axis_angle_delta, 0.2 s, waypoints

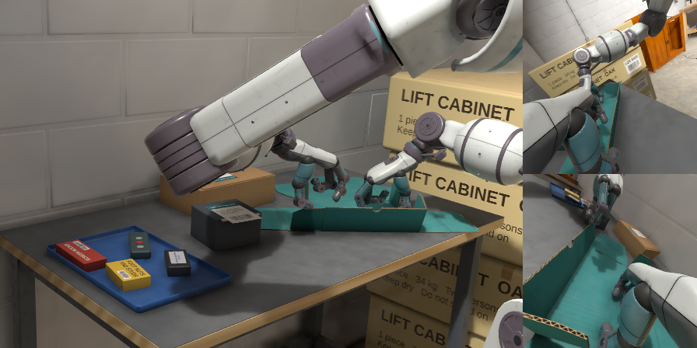R 707 -66 9, -1 -2 -100, 34 94 -2, 35, tips 23 20 140, 23 95 140, 9 54 93. L 599 148 83, -5 -19 -98, -25 95 -17, 35, tips 23 -20 139, 23 -97 141, 9 -54 93. Base. Camera -784 747 571, 92 -29 -27, -29 -96 6

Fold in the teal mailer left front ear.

right position: -0.2 -0.2 -1.2; rotation: -0.84 0.50 0.22 0.9; gripper: 3.5; thumb: 0.1 0.1 0.1; index: -0.1 0.3 0.3; middle: 0.0 0.0 0.0
left position: -0.1 0.6 -0.5; rotation: -0.68 -0.28 -0.68 9.6; gripper: 3.6; thumb: 0.0 0.0 0.0; index: 0.0 0.0 0.1; middle: 0.0 -0.1 0.0
base: 0.0 0.0 0.0
